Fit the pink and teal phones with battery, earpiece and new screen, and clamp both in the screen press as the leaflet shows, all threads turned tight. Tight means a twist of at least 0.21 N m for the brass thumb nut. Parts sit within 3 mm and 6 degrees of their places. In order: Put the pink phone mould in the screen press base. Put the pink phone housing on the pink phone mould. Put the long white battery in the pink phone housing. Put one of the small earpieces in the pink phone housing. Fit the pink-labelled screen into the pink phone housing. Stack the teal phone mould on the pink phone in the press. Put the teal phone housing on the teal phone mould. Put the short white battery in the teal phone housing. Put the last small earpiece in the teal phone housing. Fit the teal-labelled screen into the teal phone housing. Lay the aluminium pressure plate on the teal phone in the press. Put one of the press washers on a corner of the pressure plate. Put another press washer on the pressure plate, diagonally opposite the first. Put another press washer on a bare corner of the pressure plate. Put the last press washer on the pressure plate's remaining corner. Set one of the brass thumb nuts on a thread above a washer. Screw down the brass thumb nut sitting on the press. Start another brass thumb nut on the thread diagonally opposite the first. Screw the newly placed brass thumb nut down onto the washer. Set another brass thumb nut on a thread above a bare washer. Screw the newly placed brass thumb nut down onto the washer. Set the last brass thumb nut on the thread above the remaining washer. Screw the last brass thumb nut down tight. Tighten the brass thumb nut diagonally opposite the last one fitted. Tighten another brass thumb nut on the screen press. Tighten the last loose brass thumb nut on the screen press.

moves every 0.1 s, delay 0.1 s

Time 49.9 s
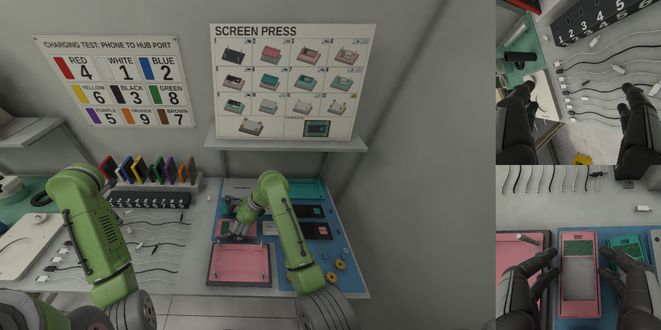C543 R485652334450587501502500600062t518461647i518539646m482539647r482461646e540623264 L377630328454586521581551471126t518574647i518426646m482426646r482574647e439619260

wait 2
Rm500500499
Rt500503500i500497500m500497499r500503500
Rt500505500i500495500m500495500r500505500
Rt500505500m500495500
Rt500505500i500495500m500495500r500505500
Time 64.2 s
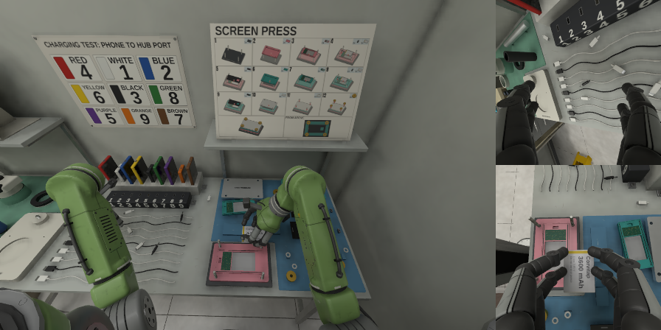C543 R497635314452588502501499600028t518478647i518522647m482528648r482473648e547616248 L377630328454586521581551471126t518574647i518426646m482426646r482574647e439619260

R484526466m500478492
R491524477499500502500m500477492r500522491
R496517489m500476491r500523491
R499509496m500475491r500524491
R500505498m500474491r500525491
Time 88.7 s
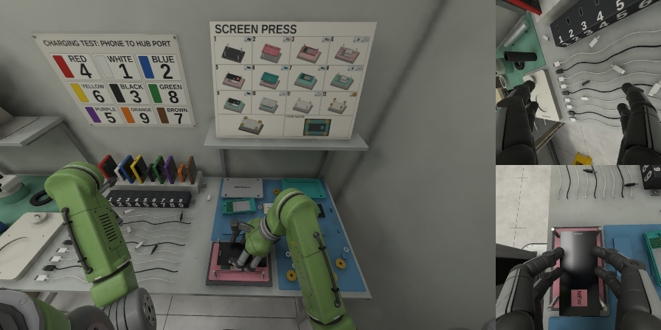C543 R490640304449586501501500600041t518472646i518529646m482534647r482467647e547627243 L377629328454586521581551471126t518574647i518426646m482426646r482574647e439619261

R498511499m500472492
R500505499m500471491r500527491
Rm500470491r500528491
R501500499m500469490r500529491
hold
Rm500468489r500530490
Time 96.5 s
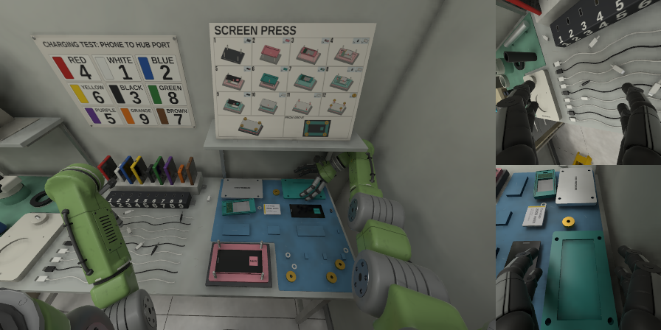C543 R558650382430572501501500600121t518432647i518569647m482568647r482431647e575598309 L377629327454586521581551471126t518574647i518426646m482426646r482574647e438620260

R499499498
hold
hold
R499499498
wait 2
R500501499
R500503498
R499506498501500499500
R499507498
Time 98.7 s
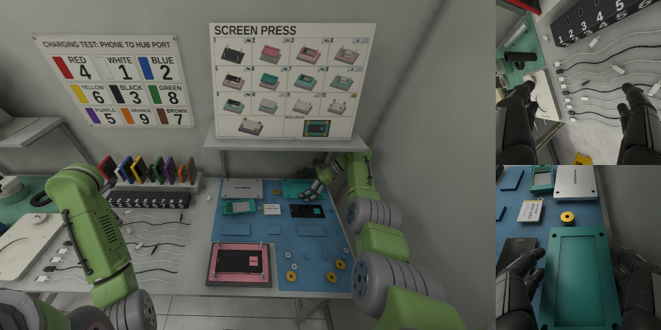C543 R558654382431572502502500600099t518443647i518558647m482562646r482438646e575600308 L377629327454586521581551471126t518574647i518426646m482426646r482574647e438620260

Rt500532499i500448494m500444495r500556495
Rt500533497i500450489m500439491r500561491
Rt500482498i500523498m500495500r500505500
Rt500473499i500542502m500494499r500506499
Rm500493499r500507499
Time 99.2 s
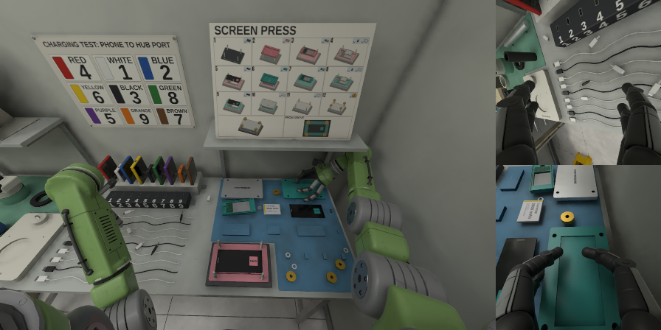C543 R558654382431572502502500600071t518451648i518538648m482562646r482438646e575600308 L377629327454586521581551471126t518574647i518426646m482426646r482574647e438620260

Rm500491500r500509500
Rm500490501r500510501
Rm500488501r500512501
Rm500487501r500513501
Rm500486501r500514501
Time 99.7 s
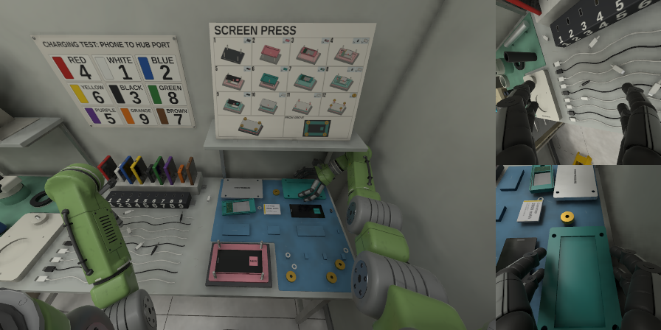C543 R558654382431572502502500600096t518444646i518556646m482561645r482439645e575600308 L377629327454586521581551471126t518574647i518426646m482426646r482574647e438620260

Rm500485501r500515501
Rm500484502r500516502
Rm500483502r500517502
Rm500482502r500518502
R499495498m500481502r500519502
R497492496m500480502r500520502
R491489488500500501500m500479502r500521502
R482489478500500502500m500478502r500522502
R472490467500499503500m500477502r500523502
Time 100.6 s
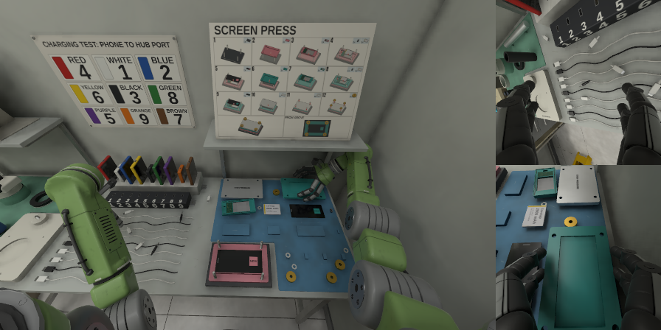C543 R554651377430572502503499600096t518444646i518556646m482561645r482439645e572605303 L377629327454586521581551471126t518574647i518426646m482426646r482574647e438620260

R465492458500499504500m500476502r500524502
R461491454500499504500m500474502r500525502
R460488453499499504500r500526502
R461485454m500473502r500527502e480515460
R462484454499499503500m500472502r500528502
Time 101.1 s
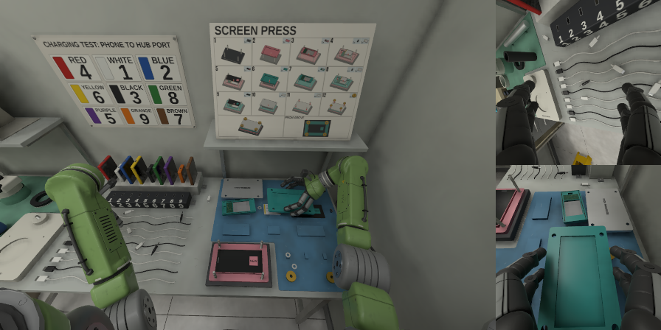C543 R535645355427568503503499600096t518444646i518556646m482561646r482439646e561617280 L377629328454586521581551471126t518574647i518426646m482426646r482574647e439620260

R463483455m500471502r500529502
R462482455m500470501r500530501
R462482455499498500500m500469501r500531501
R462483455498499499500m500468501r500532501
R461485455498499498500m500467500r500533500
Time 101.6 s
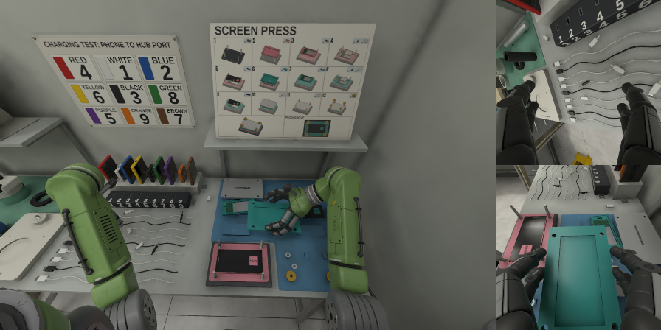C543 R515636332427569503503499600096t518444646i518556646m482561646r482439646e552620258 L377629328454586521581551471126t518574647i518426646m482426646r482574647e439620261

R460488454499499498500m500466500r500534500e490505465 Le500499500
R460492454499499498500r500535500
R460496455499499498500m500465500r500536500
R464501460499499498500m500464499r500537499
R471506467m500463499r500538499
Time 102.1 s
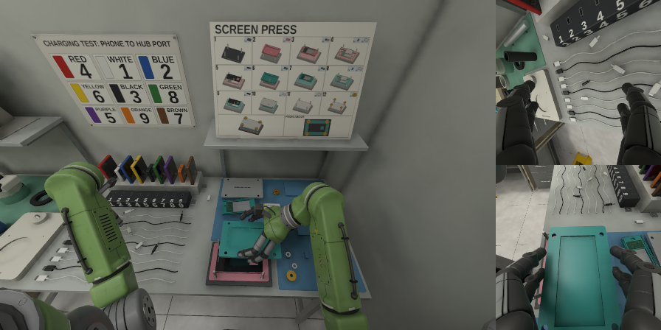C543 R495633310431572502503499600096t518444646i518556646m482561646r482439646e549622241 L377629328454586521581551471126t518574647i518426646m482426646r482574647e439619261

R482509479499499499500m500462499
R492508490500499500500r500540498
R498505497m500461498
R499502498m500460498r500541497
Rm500459497r500542497
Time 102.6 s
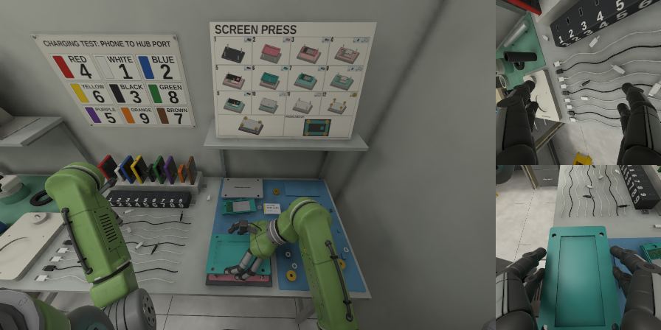C543 R490636304431573502502500600096t518444646i518556646m482561646r482439646e550625236 L377629328454586521581551471126t518574647i518426646m482426646r482574647e439619261

Rm500458497
Rm500457497r500543497
hold
Rm500456497r500544497
hold
Rr500545497
Rm500455497
R501500499
R502500499m500454497r500546497
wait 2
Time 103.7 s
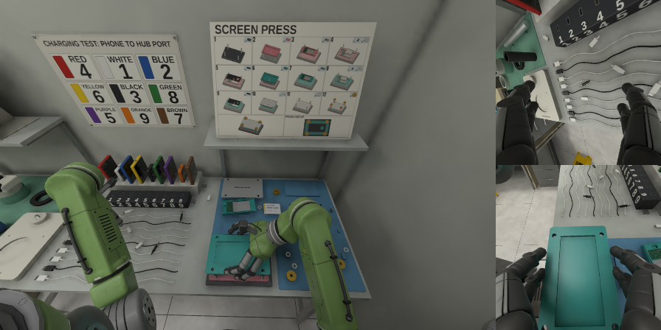C543 R490636304431573501502500600096t518444646i518556646m482561646r482439646e550625236 L377629328454586521581551471126t518574647i518426646m482426646r482574647e439619261

hold
R500500499500500499500
R501501499
R501502499500500499500
R501502499
hold
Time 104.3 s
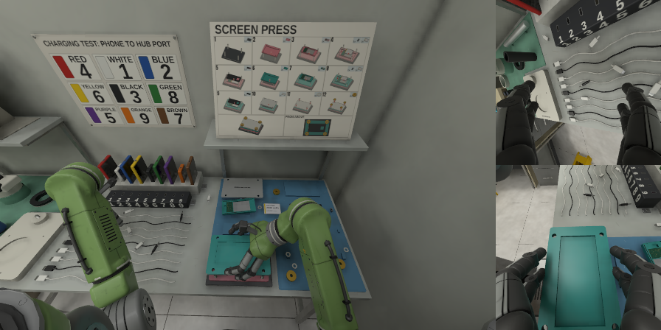C543 R490637304432574501502500600096t518444646i518556646m482561646r482439646e550625236 L377629328454586521581551471126t518574647i518426646m482426646r482574647e439619261

hold
hold
R501501499
R501503499
R501503499
R500503499
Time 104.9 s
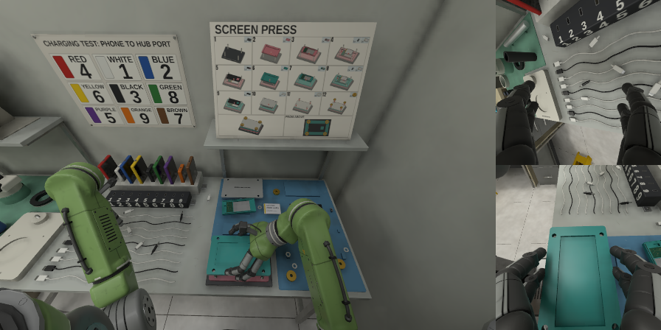C543 R490638304432574501502500600096t518444646i518556646m482561646r482439646e550625236 L377629328454586521581551471126t518574647i518426646m482426646r482574647e439619261

R500503499
R501503499
R501502499
hold
hold
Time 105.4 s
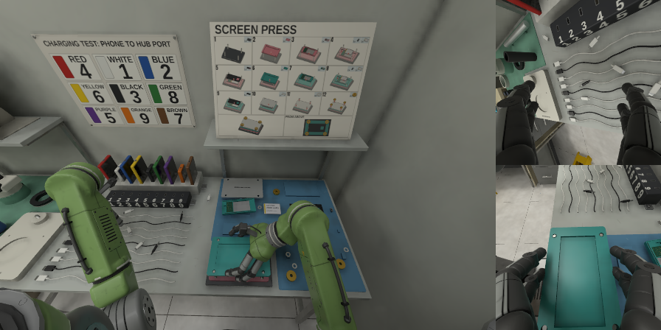C543 R490640304432574501502500600096t518444646i518556646m482561646r482439646e550626235 L377629328454586521581551471126t518574647i518426646m482426646r482574647e439619261

hold
hold
R501502499
R501506499
R500510499
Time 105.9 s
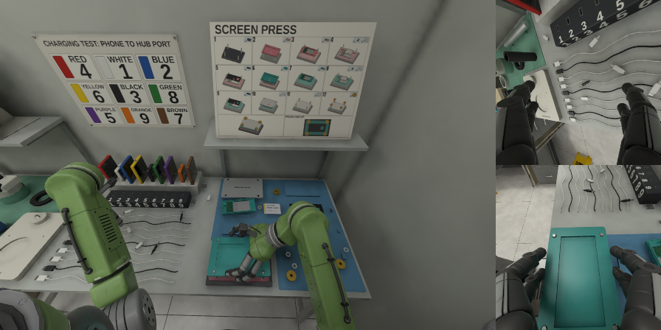C543 R490641304432574501502500600096t518444646i518556646m482561646r482439646e550626235 L377629328454586521581551471126t518574647i518426646m482426646r482574647e439619261

R500512499
R501513499
R501512499
R500509499
R500505499
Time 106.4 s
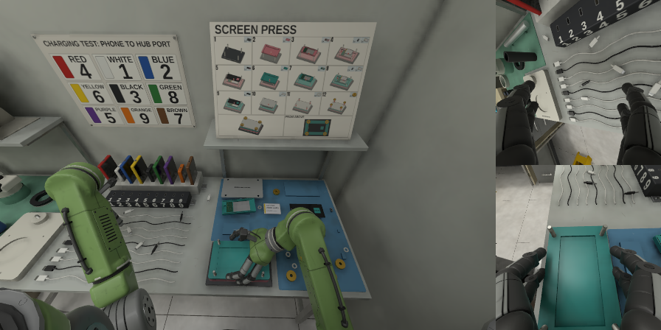C543 R490648304432574501502500600096t518444646i518556646m482561646r482439646e550629234 L377629328454586521581551471126t518574647i518426646m482426646r482574647e439619261

hold
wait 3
Rm500502502r500498502
Rm500499503r500501503
Rm500496503r500503503
Rm500498502r500502502
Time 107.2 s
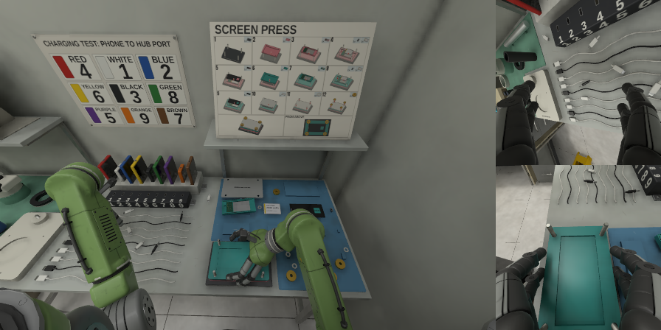C543 R490648304432574501502500600096t518444646i518556646m482563648r482437648e550629233 L377629328454586521581551471126t518574647i518426646m482426646r482574647e439619261

Rm500501501r500499501
Rm500504500r500496500
hold
Rm500509498r500492498
Rm500507498
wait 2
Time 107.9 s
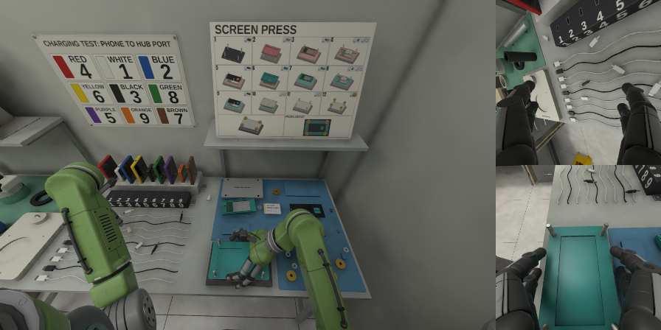C543 R490648304432574501502500600096t518444646i518556646m482572647r482429647e550629233 L377629328454586521581551471126t518574647i518426646m482426646r482574647e439619261

R501494499
R501488499e499500503 Le500499500
R500486499
R500488499
R500493499
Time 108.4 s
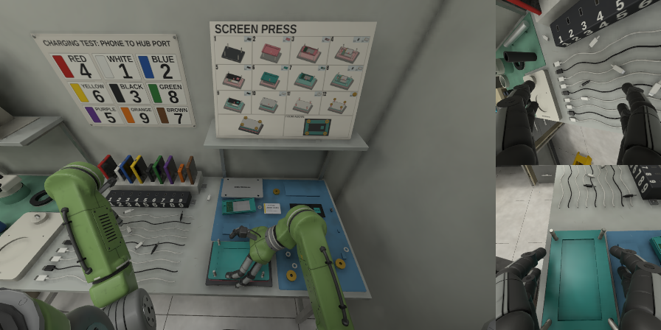C543 R490643304432574501502500600096t518444646i518556646m482573647r482428647e550628235 L377629328454586521581551471126t518574647i518426646m482426646r482574647e439618261

R501497499
hold
hold
R500496505500500501500t500497500i500497500m500497500r500502500
R499493513500499502500t500503500i500491500m500492500r500508500
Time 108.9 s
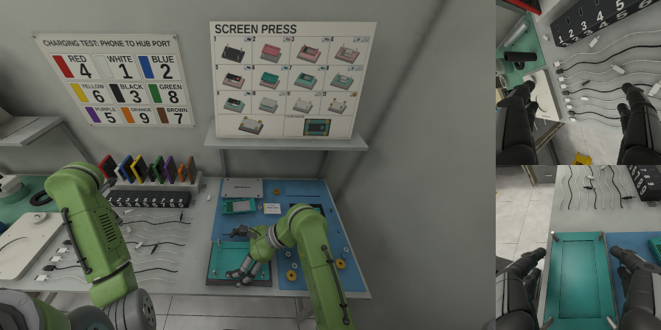C543 R490642305432573501502500600096t518443646i518556646m482572647r482428647e550627236 L377629328454586521581551471126t518574647i518426646m482426646r482574647e439619261

R499493526500498503500t500507500i500487500m500488500r500511500
R498496539500497505500t500507500i500487500m500489499r500511499
R499500548500496506500i500488500m500489499r500511499
R501504551501496506500t500502500i500495500m500488500r500511500
R502506551501497505500t500503500i500495500m500487500r500512500
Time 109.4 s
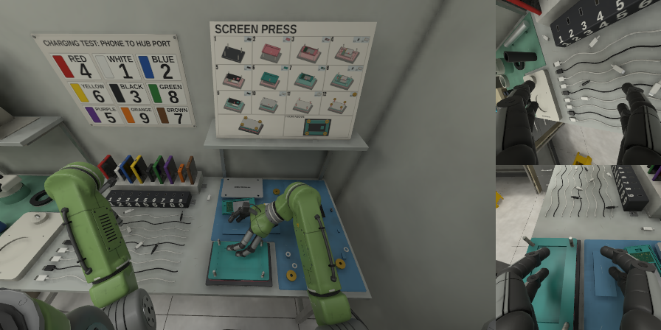C543 R489641325426567496495501600073t518450646i518539646m482554646r482445646e547625256 L377629328454586521581551471126t518574647i518426646m482426646r482574647e439619260

R501506552501497503500t500505500m500487500r500513500
R500504552501498502500t500507500m500488500r500512500
R499503551501498500500t500508500m500495500r500511500
R498503544501498498500t500508500m500495500r500505500
R497503535501499498500t500504500m500496500r500504500
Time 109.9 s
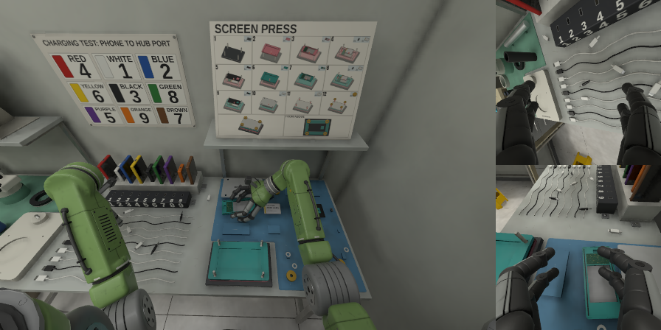C543 R488644351425565491488501599061t518460646i518537646m482540646r482462646e544618282 L377629328454586521581551471126t518574647i518426646m482426646r482574647e439618260

R497505520501500498500t500501500i500498500m500498500
R499505508t500506500i500490499m500490499r500511499
R500504501t500502500i500500501m500498500r500501500
Rt500506499i500494499m500492499r500507499
Rt500499500i500505500m500503500r500496500
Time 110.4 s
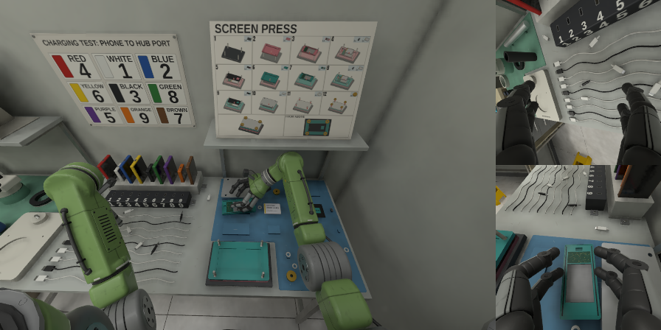C543 R488646357426567491488501599052t518465646i518533647m482533646r482467646e543616287 L377628328454586521581551471126t518574647i518426646m482426646r482574647e439619260

Ri500504500m500503501
Rr500495501
R501500499
hold
hold
R501502499
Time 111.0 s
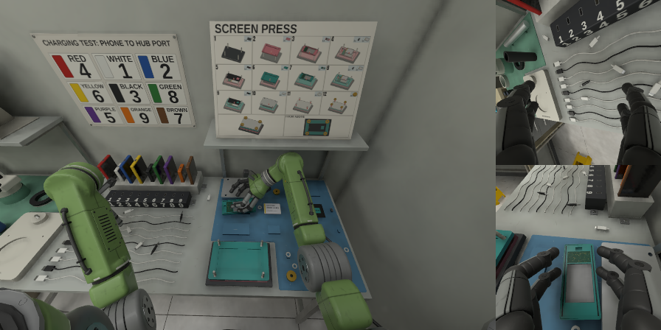C543 R488646357426567491488500599056t518464646i518536647m482536647r482463647e543616287 L377629328454586521581551471126t518574647i518426646m482426646r482574647e439618260

R501505499501500500500
R501507500
R500508500
R500507499
R501506499
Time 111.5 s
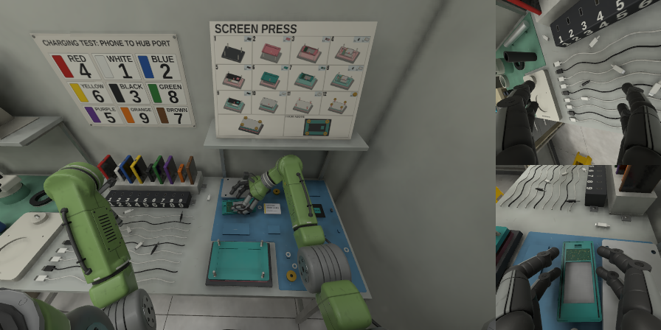C543 R488650357426567492488500599056t518464646i518536647m482536647r482463647e543618287 L377629328454586521581551471126t518574647i518426646m482426646r482574647e439618260

R501503499
hold
hold
Rt500505500i500495500
hold
Ri500495500
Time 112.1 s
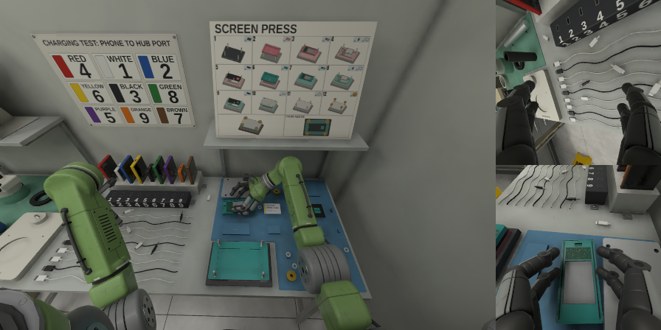C543 R488651357426567492488500599050t518467646i518533647m482537647r482463647e543618287 L377629328454586521581551471126t518574647i518426646m482426646r482574647e439619260

Rt500505500i500495500
Rt500502500i500496499m500495499r500505499
Rt500505499i500492498m500490498r500510498
Rt500503499
Rt500506499i500492499m500488499r500512499
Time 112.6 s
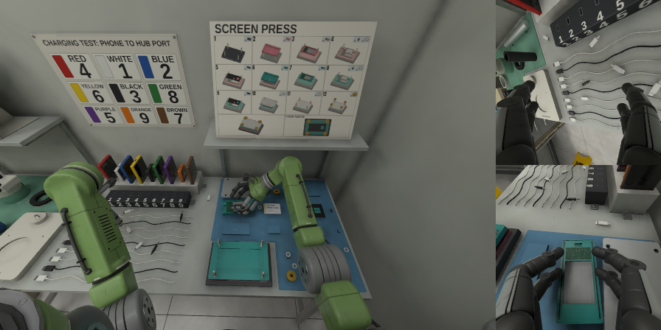C543 R488651357426567492488500599036t518473646i518525645m482533646r482467646e543618287 L377629328454586521581551471126t518574647i518426646m482426646r482574647e439618260

Rt500506499i500493499m500488498r500512498
Rt500506499i500493499m500486498r500514498
Rt500496501i500507502m500495500r500506500
Rm500494500r500507500
Rm500493500r500508500
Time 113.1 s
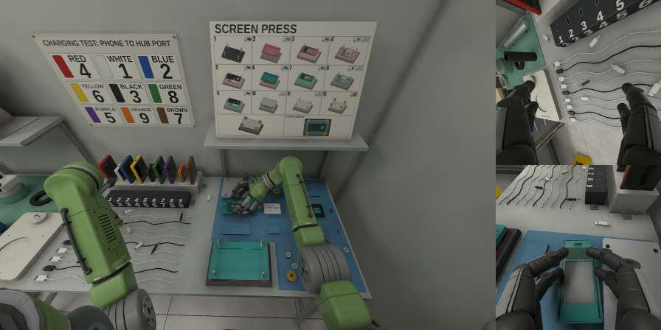C543 R488650358426567492489500599034t518475646i518524646m482533647r482467647e543618287 L377629328454586521581551471126t518574647i518426646m482426646r482574647e439618260

Rm500492500r500509500
Rm500491499r500510499
R500499499m500490499
R500496498m500489498r500511498
R499490492500500501500r500512498
R498484483500501502500m500488497r500513498
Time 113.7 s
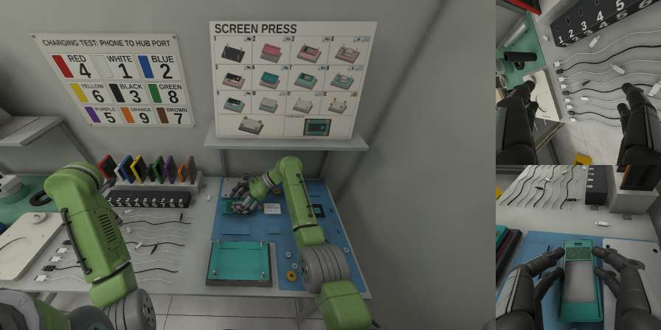C543 R488649356426567492489500599039t518473646i518528647m482533648r482467648e544618285 L377629328454586521581551471126t518574647i518426646m482426646r482574647e439618260

R498480469500501502500m500487497r500514497
R498478456500502503500m500486497r500515497
R499476449500502502500m500485496
R500473447499502502500m500484496r500516496
R502472447499502501500m500483496r500517496
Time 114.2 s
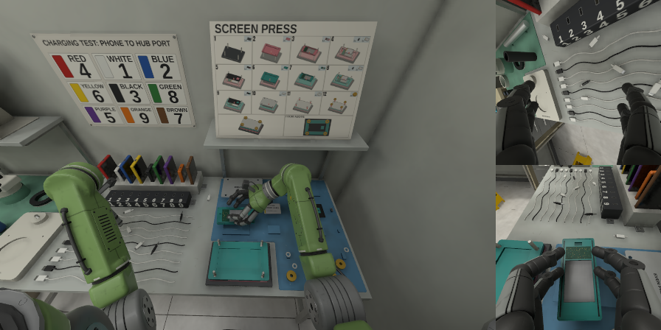C543 R487637335424565496493499600039t518473646i518528647m482533648r482467648e545621265 L377628328454586521581551471126t518574647i518426646m482426646r482574647e439618260

R504473446499501500500m500482495r500518495
R506480447499501499500r500519495
R507491447499502498500m500481495r500520495
R507506455499503498500m500480494r500521494
R506522468499503499500m500479494
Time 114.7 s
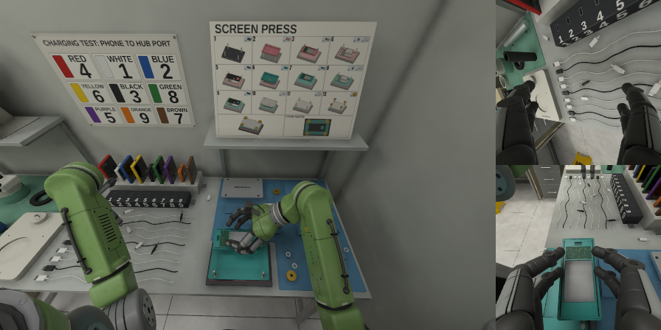C543 R490630309425566500499499600039t518473646i518528647m482533648r482467648e549621240 L377629328454586521581551471126t518574647i518426646m482426646r482574647e439618261

R505527481499502499500m500478493r500522493
R503522491r500523493
R501513497m500477493
R500506499m500476492r500524492
Rm500475492r500525492
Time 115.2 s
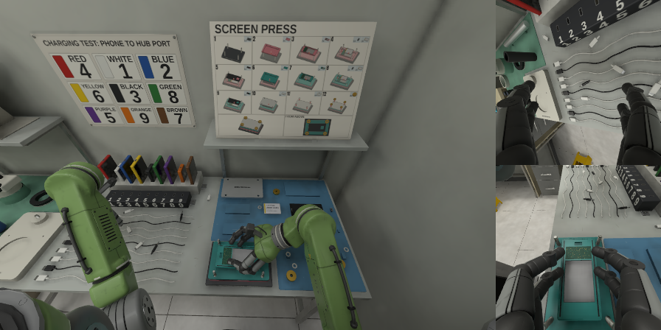C543 R491640304426567501501500600039t518473646i518528647m482533647r482467648e550625232 L377629328454586521581551471126t518574647i518426646m482426646r482574647e439618261

Rm500474491r500526491
Rm500473491r500527491
Rr500528490
Rm500472491
Rm500471490r500529489
Rm500470490r500530489
R501500499499500499500m500469489r500531489
R500500499498500496500
R500501499497500494500m500468488r500532488
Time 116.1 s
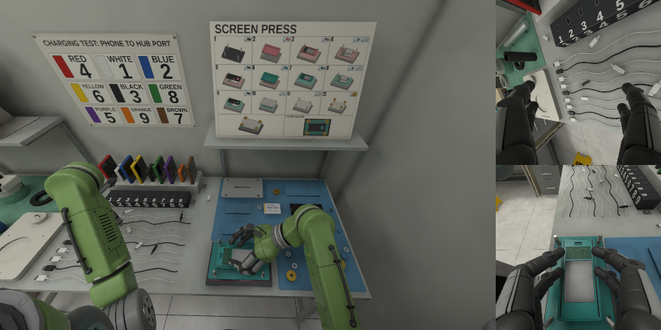C543 R491640304427569500501501600039t518473646i518528647m482533647r482467647e550624233 L377629328454586521581551471126t518574647i518426646m482426646r482574647e439619261

R500502499497500493500m500467488r500533488
R500503500498500494500m500466488r500534488e498500507
R500503499498500497500m500466487r500535487
R500502499499500499500m500465487
Rm500464486r500536486
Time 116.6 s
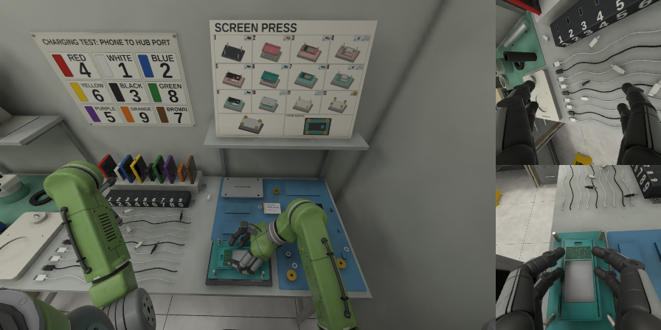C543 R491641304433574497501505600039t518473646i518528647m482533647r482467647e550623236 L377628328454586521581551471126t518574647i518426646m482426646r482574647e439618261

R501500499m500463486r500537486
Rm500463485r500538485
Rm500462485
Rm500461485r500539485
hold
R500501499m500460484r500540484
R500502499500500499500
R499503499m500459484r500541484
